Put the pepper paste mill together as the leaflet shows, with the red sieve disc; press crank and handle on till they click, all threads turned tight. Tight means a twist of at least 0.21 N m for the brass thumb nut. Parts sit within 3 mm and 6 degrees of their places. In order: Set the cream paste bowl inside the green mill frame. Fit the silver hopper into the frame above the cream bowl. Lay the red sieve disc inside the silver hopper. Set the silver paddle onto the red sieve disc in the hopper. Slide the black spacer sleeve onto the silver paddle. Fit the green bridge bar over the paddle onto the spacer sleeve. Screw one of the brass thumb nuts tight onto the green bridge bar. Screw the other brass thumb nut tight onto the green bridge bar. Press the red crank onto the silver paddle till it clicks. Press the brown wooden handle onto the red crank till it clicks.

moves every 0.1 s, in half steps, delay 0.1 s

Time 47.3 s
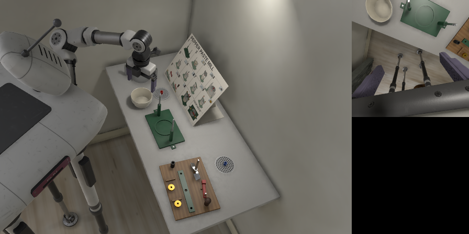C552 R480739480500600501585500448110e400710507

hold
E510495
E533483
E559470
E572464
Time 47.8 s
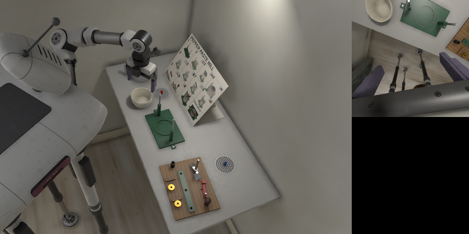C552 R480739480500600501585500448110e400710507

E563469
hold
hold
hold
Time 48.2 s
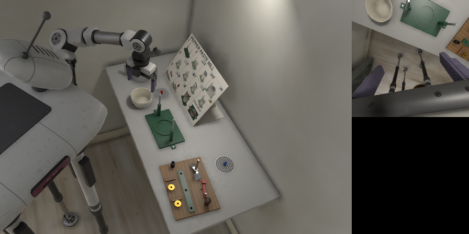C552 R480739480500600501585500448110e400710507

hold
hold
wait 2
R497498509500500500496
R493502521500498500484
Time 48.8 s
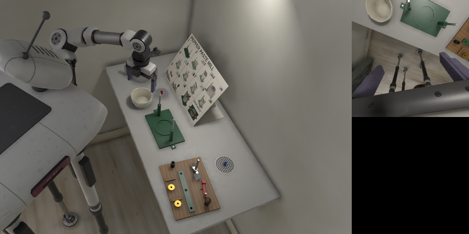C552 R480739480500600501585500448110e400710507

R488530541499496499500
R484564557499494499471
R480586570500494497500
R480594575499494496472e446560507
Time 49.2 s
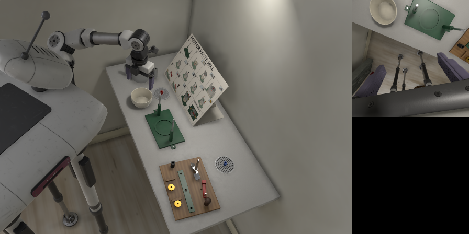C552 R478746489501600500587499450095e395716509

R479596577499494496500e442534491
R477596575500492497486e449532490
R477596575500492497500e460550498
R479598577499494496487e469558500
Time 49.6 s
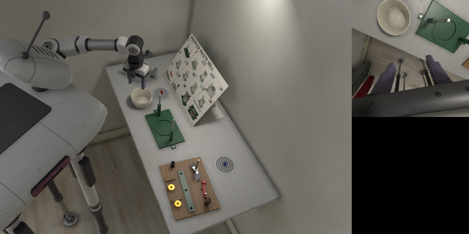C552 R473767505503600499589497454053e384727509

R479598577500494497500e472560500
R477596575500492497489e476560499
R480592572499492499500
R481584565499494499500
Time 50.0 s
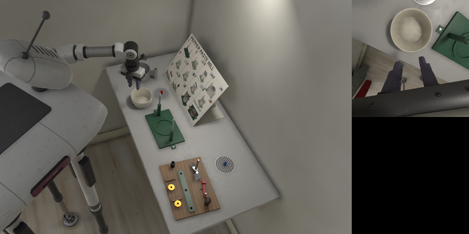C552 R468789521506600498591494459029e377740509

R487564548500496497500
R491544530
R496524516
R499512507500498500500
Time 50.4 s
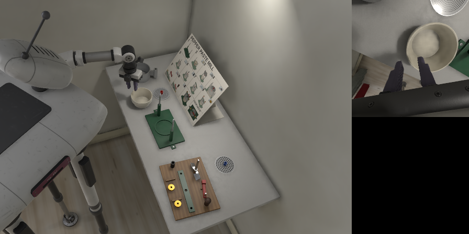C552 R465803532507600497592492462029e375748508

hold
hold
hold
hold
R501514499
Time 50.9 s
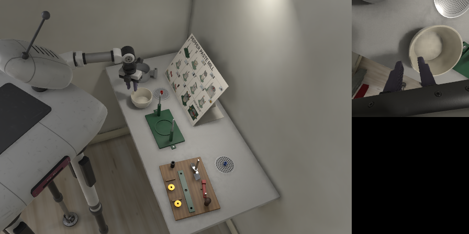C552 R465805533507600497592492463029e375749508

R504532496
R504542496503500500500
R503542497
R500530497500500500500
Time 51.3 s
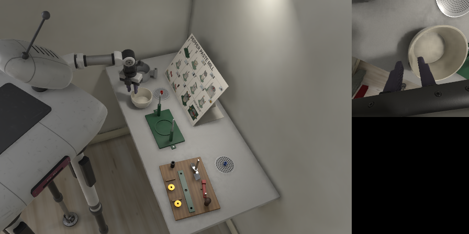C552 R465811532507600497592492463029e375752509

R500516500
hold
R500500500
R500500500500500500471
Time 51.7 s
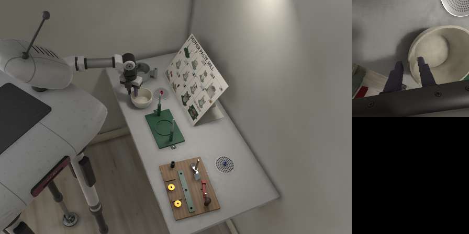C552 R465815532507600497592492462029e376754509

R500500500
hold
hold
hold
hold
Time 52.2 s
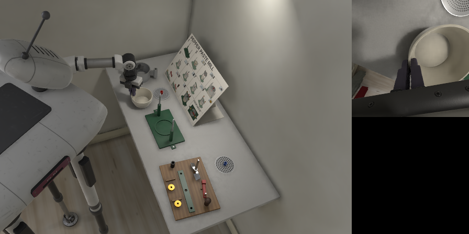C552 R465815532507600497592492462005e376754509

hold
hold
R500486497
R500472489500498500500
R499460458500494500500
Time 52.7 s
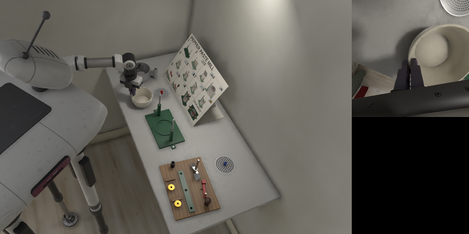C552 R465813532507600498592493463004e376753509

R499456426500492500500
R498458404500488500500
R497464391499486499500
R500466385499486499500
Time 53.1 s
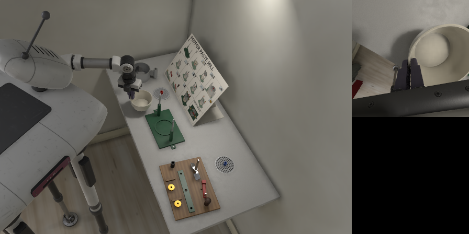C552 R465804515507600499595493470004e373748507

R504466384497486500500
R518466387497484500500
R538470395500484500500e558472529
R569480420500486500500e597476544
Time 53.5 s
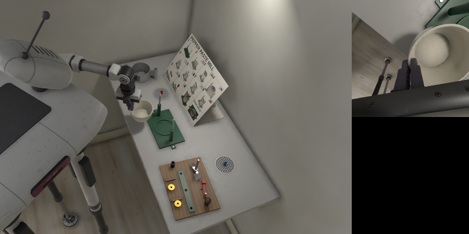C552 R468797490507600500598493481004e374742507

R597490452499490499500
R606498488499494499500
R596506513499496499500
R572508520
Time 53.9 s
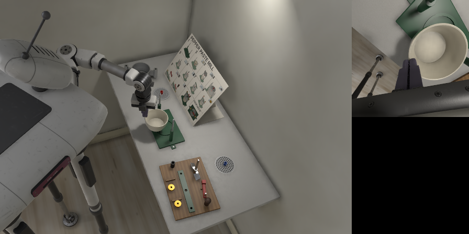C552 R488795482507600500599493488000e398737516

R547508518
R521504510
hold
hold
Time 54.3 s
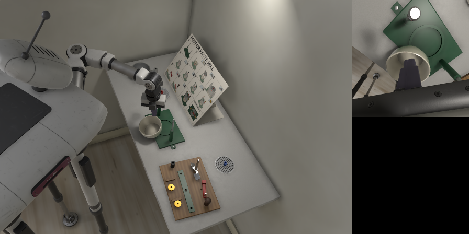C552 R496797485507600499599493488000e408738518

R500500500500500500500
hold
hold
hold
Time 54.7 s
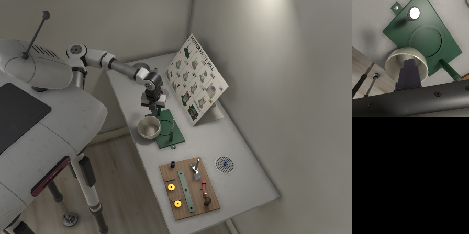C552 R496797485507600499599493488000e408738518

R503502497501490499528
R506502494501478496500
R510504490501460490500
R515506487501444484500
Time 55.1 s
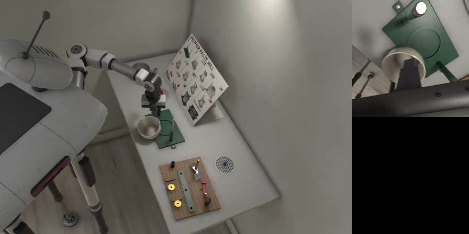C552 R497797484510600501600490500000e409737518

R518508484500440483500
R517512486498444484500
R514522491500460489500
R511532497498478493500
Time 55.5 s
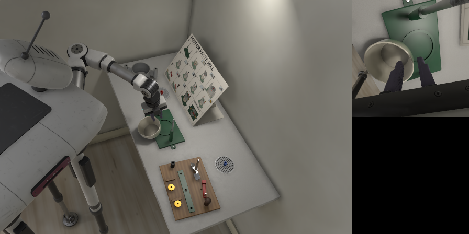C552 R501799481520598507589479540028e409736518

R510536501
R509532503500498500500
R506522503
R501512501500500500472
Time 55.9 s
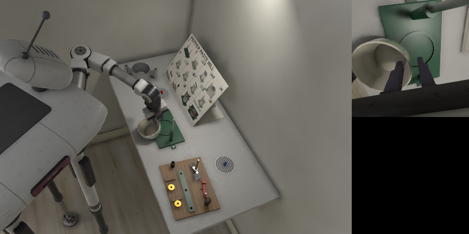C552 R503806481521597508586478546028e411740518

R500504500
hold
hold
hold
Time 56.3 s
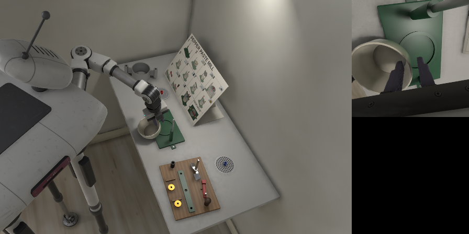C552 R503807482521597508586478546020e412740518

hold
hold
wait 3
R501488501
R506478503499500501500
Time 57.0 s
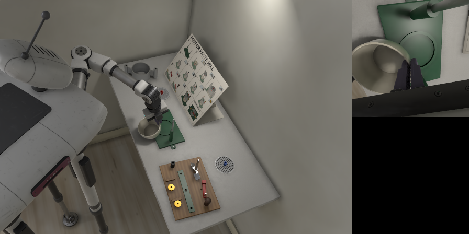C552 R503807481521597508586478546004e412740518

R519472510496496507500
R533472518493494513500
R544478523492492517500
R548488525490492519500
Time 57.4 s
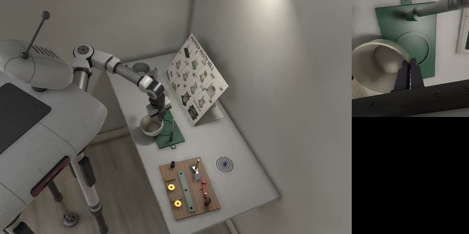C552 R507802484516599505586484549004e416738518

R548494525490492519500
R547494526490492519500
R539494521493492516500
R527496515496494510500
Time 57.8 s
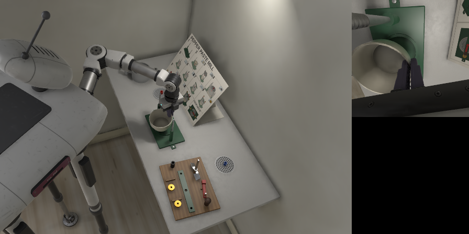C552 R517800490501600498584500555004e431737517

R516498510497498506500
R507498504
hold
hold
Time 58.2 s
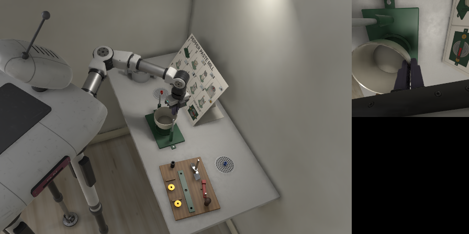C552 R521800492496600496582506557004e437737516

hold
R500512503500498503500
R500526503
R500540500499500501500
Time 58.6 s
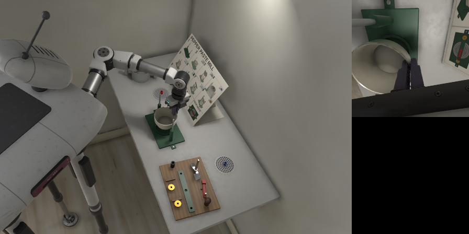C552 R521801492495600496582506557004e437737516

R499546499
R500538500
R500524500
hold
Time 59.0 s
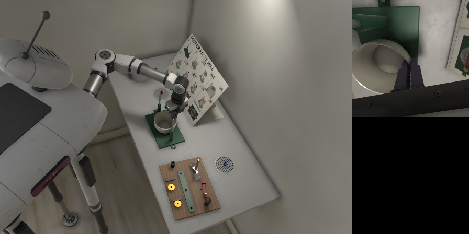C552 R521810492495600495582507557004e438742517

R500502500
hold
hold
R500500500501500501516
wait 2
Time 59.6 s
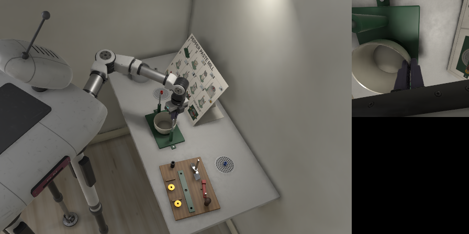C552 R521811492495600495582507557004e438742517

hold
hold
hold
hold
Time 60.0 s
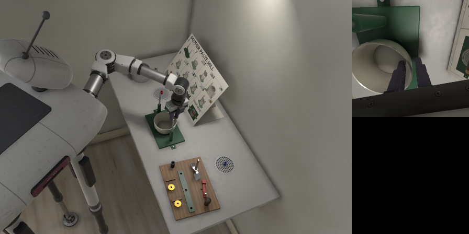C552 R521811492494600496582507557020e438742517

hold
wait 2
R500484500
R499466501
R496438510
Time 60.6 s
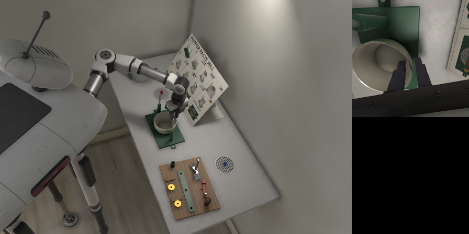C552 R521808492495600496582507557020e438742517

R489420526
R477428561499498499500
R463450593500496497503
R457470611501496499500
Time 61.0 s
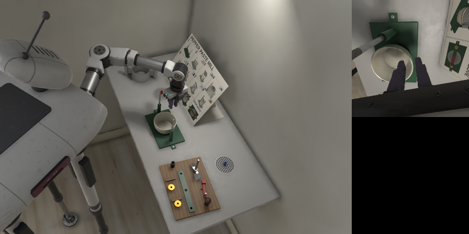C552 R517794502495600495581506558020e434735516

R455482615501496499505
R454490617501496499500
R454496617504496499500
R452504615504496499500
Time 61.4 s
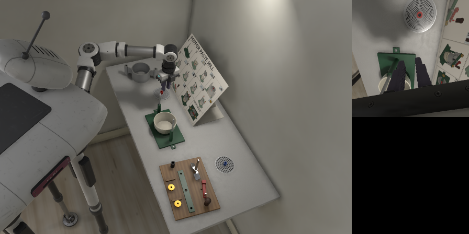C552 R507790527497600496580505560020e422734518

R452510615501496499504
R455518615501496499500
R457522614503496497500
R457524614
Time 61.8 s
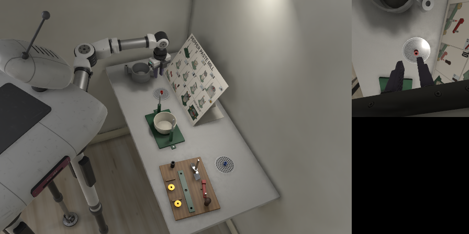C552 R497793552498600497578503563026e416737518

R455528612504496499500
R459530605
R463528595501496499500
R473522571501496499500
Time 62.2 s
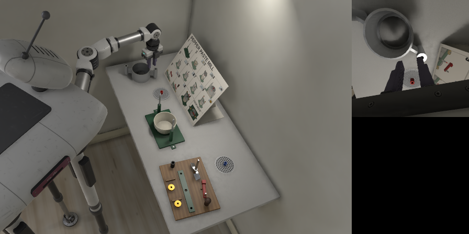C552 R487798576499600499576501565026e418741519

R484516548
R492508526
R497504511
hold
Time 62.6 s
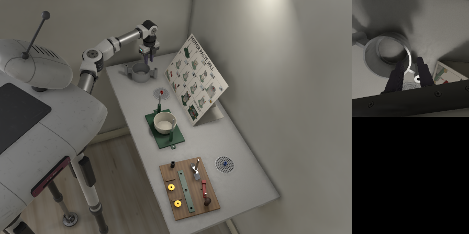C552 R483801585500600499575501566026e423744519

R501500501
hold
hold
R499510501501500499500
R497524500
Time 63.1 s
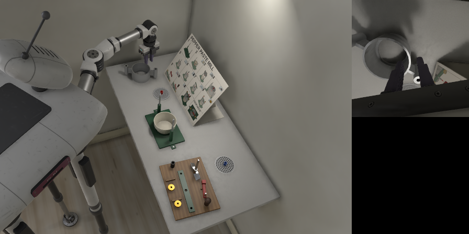C552 R483802585500600499575500566026e424744519

R497540500
R499550501501498499500
R499546501
R499532501
